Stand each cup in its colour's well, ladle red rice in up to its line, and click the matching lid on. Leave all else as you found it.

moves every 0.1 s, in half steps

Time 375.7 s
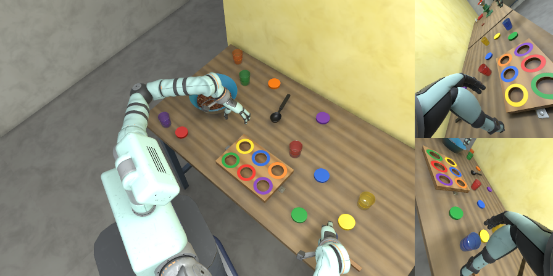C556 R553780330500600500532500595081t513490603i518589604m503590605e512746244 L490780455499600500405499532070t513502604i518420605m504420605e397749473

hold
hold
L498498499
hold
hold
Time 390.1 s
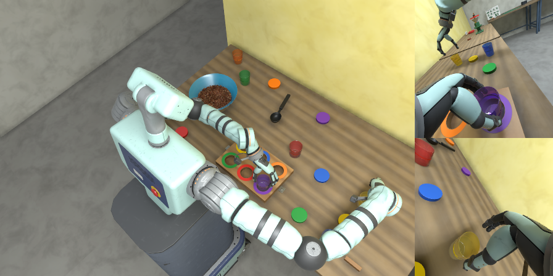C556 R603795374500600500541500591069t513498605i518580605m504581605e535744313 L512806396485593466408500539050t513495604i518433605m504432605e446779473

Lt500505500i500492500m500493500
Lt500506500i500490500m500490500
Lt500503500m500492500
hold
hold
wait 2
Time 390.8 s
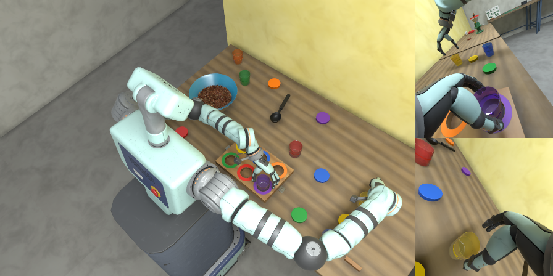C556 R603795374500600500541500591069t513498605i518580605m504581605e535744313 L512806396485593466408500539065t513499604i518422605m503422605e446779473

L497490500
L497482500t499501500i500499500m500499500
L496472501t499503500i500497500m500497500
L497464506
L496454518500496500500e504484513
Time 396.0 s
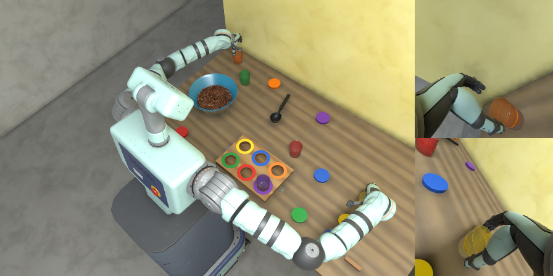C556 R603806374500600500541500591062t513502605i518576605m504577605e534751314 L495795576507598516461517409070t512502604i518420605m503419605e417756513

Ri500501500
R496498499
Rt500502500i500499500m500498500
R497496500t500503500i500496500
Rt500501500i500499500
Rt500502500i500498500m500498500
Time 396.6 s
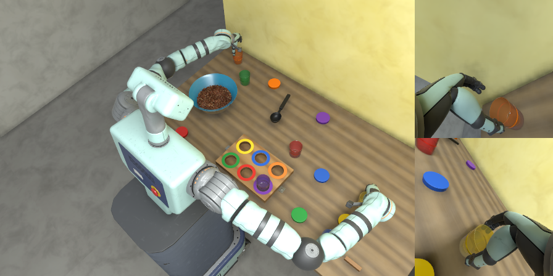C556 R603807374500600500541500591058t513504605i518574605m504575605e534752314 L495795576507598516461517409070t512502604i518420605m503419605e417756513

Ri500497500m500497500
Rt500504500i500495500m500495500
Ri500495500m500495500
Rt500504500i500495500m500495500
Rt500504500i500495500m500495500
Ri500498500m500495500
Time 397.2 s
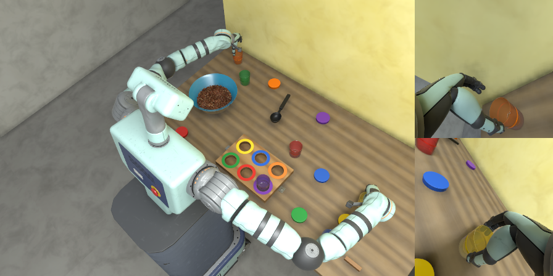C556 R603807374500600500541500591047t513508605i518568605m504568605e534752314 L495795576507598516461517409070t512502604i518420605m503419605e417756513

Rt500499500i500501500m500498500
Rt500503500i500498500
R497494500t500504500i500497500m500500499
R493480501t500505500
R490462504m500499500
R487436507
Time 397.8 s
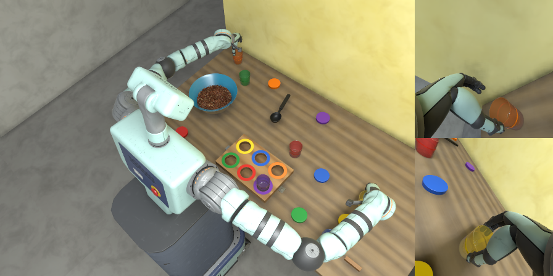C556 R602804374500600500541500591047t513508605i518567605m504568605e534749313 L495795576507598516461517409070t512502604i518420605m503419605e417756513

R482416510
R470416516500496500500
R459430521500488500500
R443454534501478501500
R429476542501472501500
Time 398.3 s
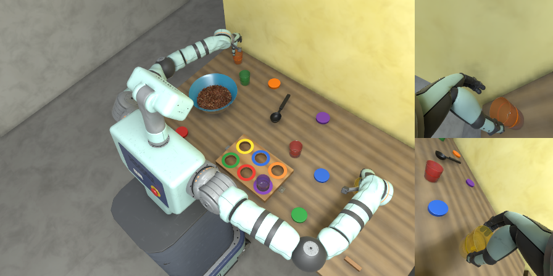C556 R593786380500600500533500594046t513508605i518567605m504568605e533736310 L495795576507598516461517409070t512502604i518420605m503419605e417756513

R422488547500466500500
R418496551500464500500
R417496552501464501500
R415496551501464501500
R415498551501462501500
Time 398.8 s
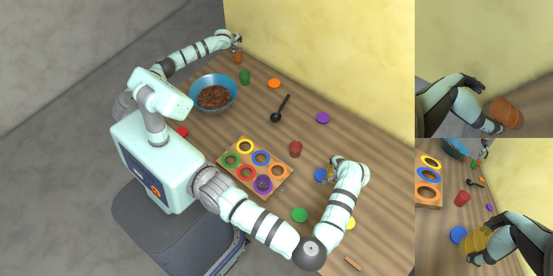C556 R572785394500600500501500600046t513508605i518567605m504568605e533736310 L495795576507598516461517409070t512502604i518420605m503419605e417756513

R418498551501462501500
R419496552501464501500
R417496552500464500500
R417498552500462500500
R417498552501462501500
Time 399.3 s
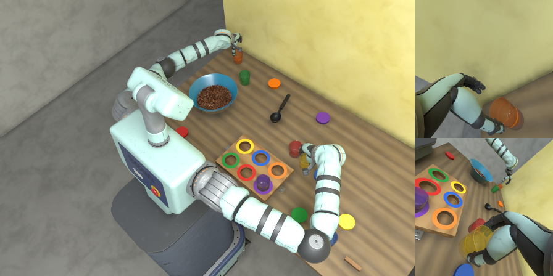C556 R550785408501600499467501594046t513508605i518567605m504568605e538742317 L495795576507598516461517409070t512502604i518420605m503419605e417756513

R417496552501464501500
R418496551501464501500
R418496551501464501500
R417496552501464501500
R419496552500464500500
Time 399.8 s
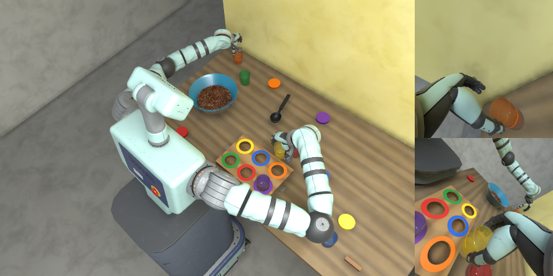C556 R528785422500600500437500578046t513508605i518567605m504568605e545751334 L495795576507598516461517409070t512502604i518420605m503419605e417756513

R419496552500464500500
R418498551501464501500
R419498550501464501500
R422502547501466501500e496530595
R428508544501470501500e489530588
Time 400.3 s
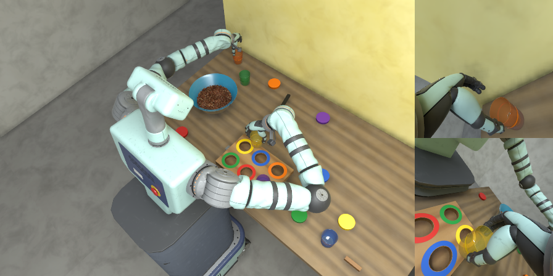C556 R506785437500600500415500552046t513508605i518567605m504568605e548759360 L495795576507598516461517409070t512502604i518420605m503419605e417756512

R442524535503478500500e484532566
R459538524501486499500e483536542
R476538513
R487528504
R494514500
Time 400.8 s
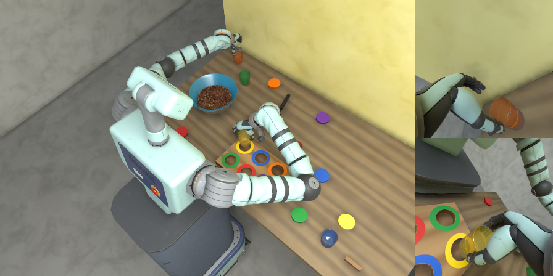C556 R496794443500600500409500541046t513508605i518567605m504568605e544766370 L495795576507599516461517409070t512502604i518420605m503419605e416756513

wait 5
R500498497
hold
hold
hold
R497504497
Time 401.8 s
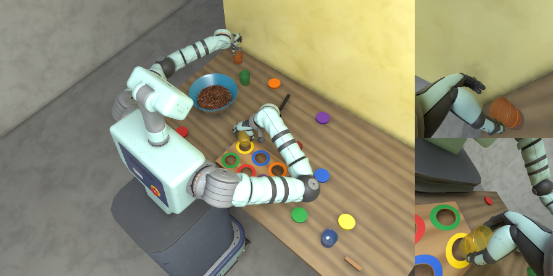C556 R496795443500600500409500542046t513508605i518567605m504568605e544767370 L495795576507598516461517409070t512502604i518420605m503419605e416756513

R497512497
R497522497
R497530497
R497532497
R499528499
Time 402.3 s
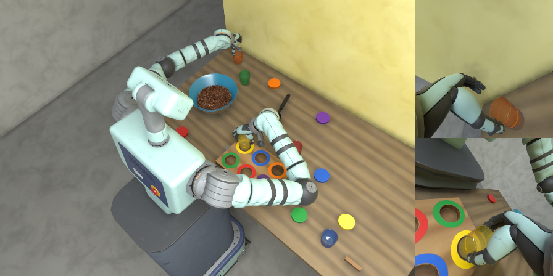C556 R496802443500600500409500542046t513508605i518567605m504568605e542771368 L495795576507599516461517409070t512502604i518420605m503419605e417756513

R499520499
R499512499t500503500
R499504499t500501500i500499500m500499500
Rt500499500i500501500m500501500
Rt500499500i500502500m500502500
Rt500498500i500502500m500503500
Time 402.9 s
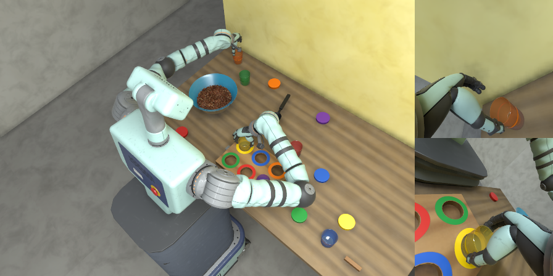C556 R496805443500600500409500542049t513507605i518568605m504569605e541773368 L495795576507598516461517409070t512502604i518420605m503419605e417756513

Rt500497500i500503500m500503500
Rt500494500i500507500m500507500
Rt500494500i500509500m500508500
Rt500496500
hold
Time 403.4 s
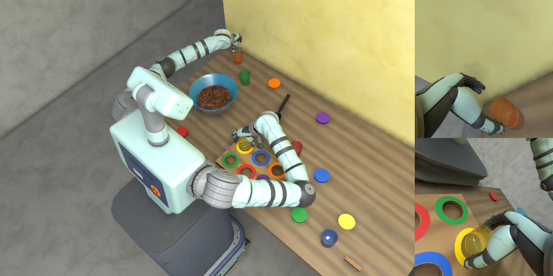C556 R496805443500600500409500542064t513501605i518578606m503578605e541773368 L495795576507598516461517409070t512502604i518420605m503419605e417756513

R499496499
R499490499
R500482497t500498500i500502500m500503500
R500474497
R501466499i500502500
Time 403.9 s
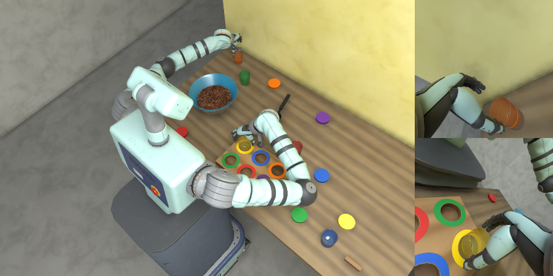C556 R496801443501600500409500542069t513498605i518580606m503580605e542771368 L495795576507598516461517409070t512502604i518420605m503419605e417756513

R510456496499504501500
R523450494499508504500
R540462492496516507500e511480480
R552478490492524508500
R559488489490530510500
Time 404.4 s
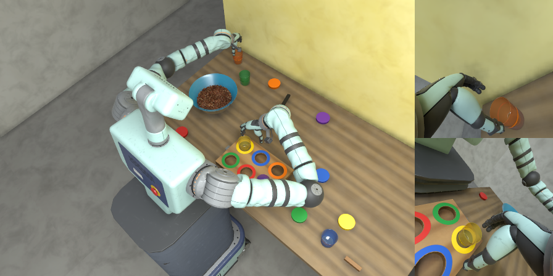C556 R506793441495600496416498555070t513498605i518581606m503581605e545765364 L495795576507598516461517409070t512502604i518420605m503419605e416756513

R562494489492532511500
R564498487492532511500
R564498487492532511500
R564500487490530510500
R564498487490530510500
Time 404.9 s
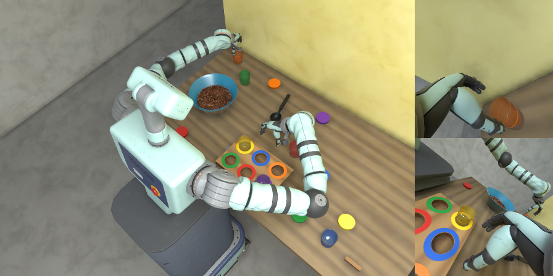C556 R523792438481598491437495577070t513498605i518581606m503581605e547761354 L495795576507598516461517409070t512502604i518420605m503419605e416756513

R562498489490532510500
R562498489490532510500
R562498486490530510500
R561498487492530508500
R558500487492530508500
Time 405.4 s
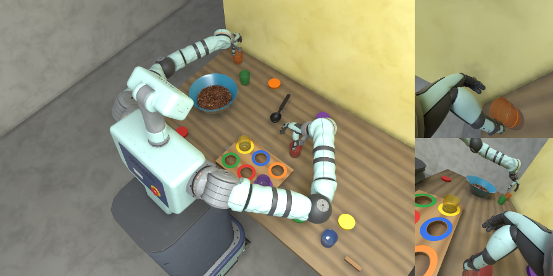C556 R541793435469594489463498593070t513498605i518581606m503581605e547757348 L495795576507598516461517409070t512502604i518420605m503419605e416756513

R551504489493526507500
R535506493496518504500
R521506496497510503500
R508504497
hold
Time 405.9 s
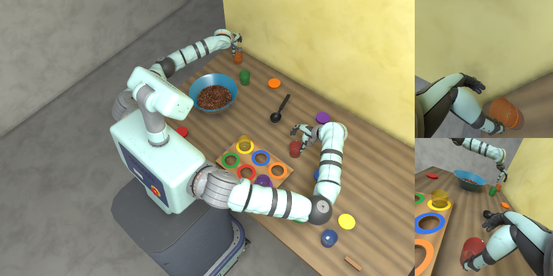C556 R548795433463593490474500597070t513498605i518581606m503581605e547757347 L495795576507598516461517409070t512502604i518420605m503419605e416756513

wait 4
R497496500
hold
hold
hold
R497506500
R497516500t500501500i500498500m500497500
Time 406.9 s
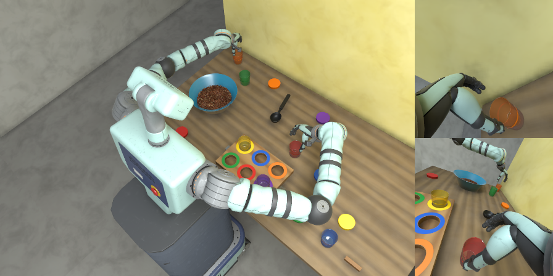C556 R548795434464593490474500597070t513498605i518581606m503581605e547757347 L495795576507598516461517409070t512502604i518420605m503419605e416756513

R496528499i500499500m500499500
R496536499t500503500i500498500m500499500
R497538500t500503500i500497500m500498500
R497534500i500498500
R499524499t500500499
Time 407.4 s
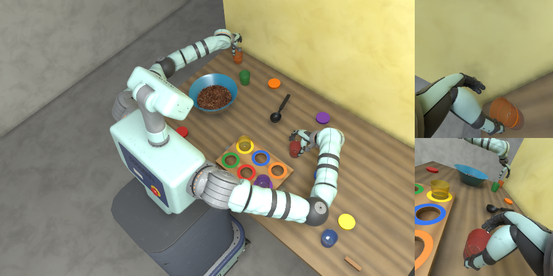C556 R548805434464593490474500597063t513502605i518577606m503578605e545762348 L495795576507598516461517409070t512502604i518420605m503419605e416756513

R499512499t500501500i500499500
R497504500t500503500i500497500m500499500
Rt500501500i500499500
hold
Rt500501500i500499500m500498500
Rt500504500i500498500m500499500
Rt500502500i500499500m500498500
Rt500505500i500496500m500495500
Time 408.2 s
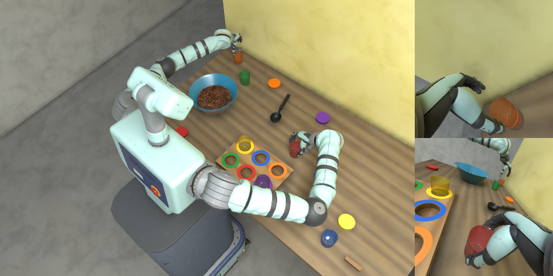C556 R548807434464593490474500597057t513505605i518574605m504576605e545764348 L495795576507598516461517409070t512502604i518420605m503419605e416756513

Rt500505500i500496500
Ri500496500m500495500
Rt500504500i500496500m500495500
Rt499504500i500495500m500495500
Rt499499500m500499500
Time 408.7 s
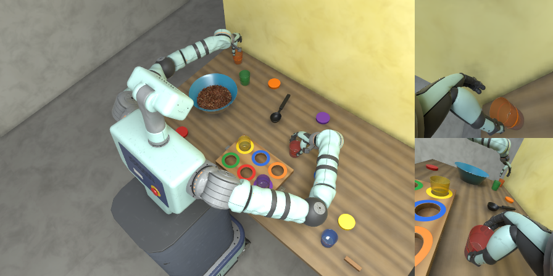C556 R548807434464593490474500597046t513510605i518569606m504569606e545764348 L495795576507598516461517409070t512502604i518420605m503419605e416756513

Rt500501500i500499500
R499494499t501505500i500499500m500499500
R494482497
R490462496
R487434493i500498499m500497499
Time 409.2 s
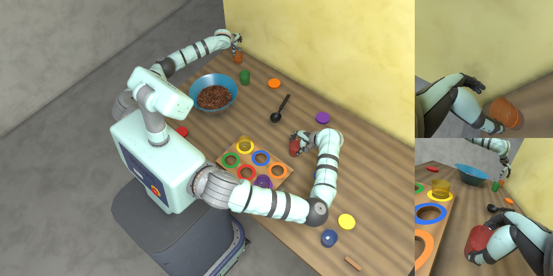C556 R547804433464593490474500597046t513510605i518568606m504569606e546762347 L495795576507599516461517409070t512502604i518420605m503419605e416756513

R480416492500498500500
R470418487500492500500i500497500
R460432483500486500500
R445456479500478500500
R434478473499470501500
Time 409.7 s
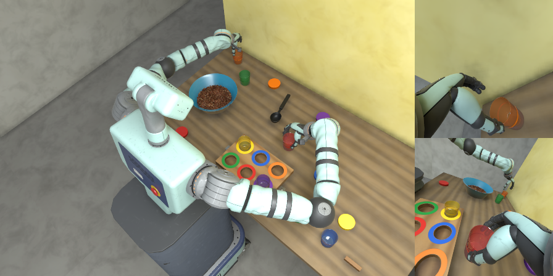C556 R538786430466593487464500593045t513510605i518568605m503568605e548752343 L495795576507598516461517409070t512502604i518420605m503419605e417756512

R428492470500464503500
R424496469501462501500
R421498469500462500500
R422498470499462501500
R424498469499462501500
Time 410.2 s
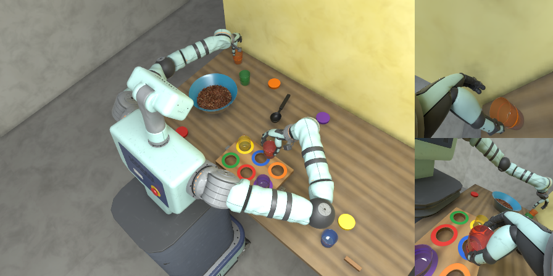C556 R518785421472593476435500576045t513510605i518568605m503568605e548752343 L495795576507598516461517409070t512502604i518420605m503419605e417756512

R424500469499462501500
R425504470499464501500
R429510472500468503500
R442524476501476501500e492536520
R456538482500484500500
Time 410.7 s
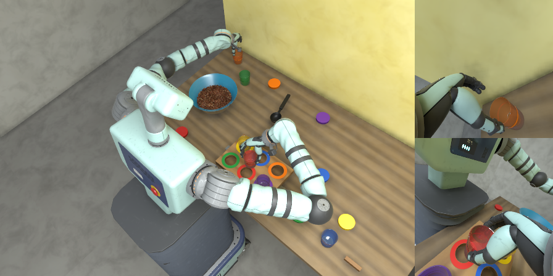C556 R499788413481593468415500553045t513510605i518568605m503568605e547757347 L495795576507599516461517409070t512502604i518420605m503419605e417756512

R472538489t499504500i500498500m500499500
R486530494
R494514497
hold
R499498499
hold
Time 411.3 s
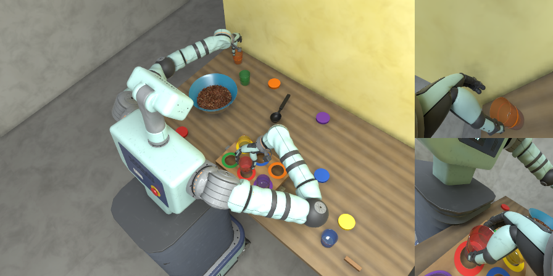C556 R496795412481593468414500550045t513510605i518568606m503569605e545762347 L495795576507598516461517409070t512502604i518420605m503419605e417756513

hold
R499504499
R499514499
R500524497
R500530497
